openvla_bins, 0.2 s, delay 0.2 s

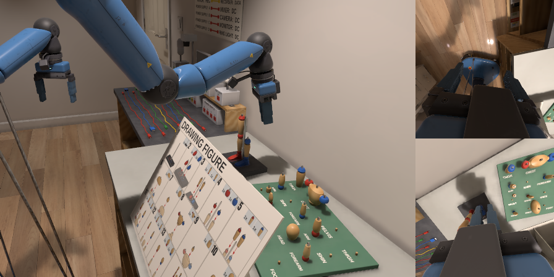R 183 -62 998, 18 88 43, 13 41 -90, 14. L -516 -140 1111, -3 91 41, 100 3 0, 94. Base. Camera 1325, 3 -91 -41

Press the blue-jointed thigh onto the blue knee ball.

145 149 119 128 103 119 38 128 128 128 128 128 128 255 128 128 128
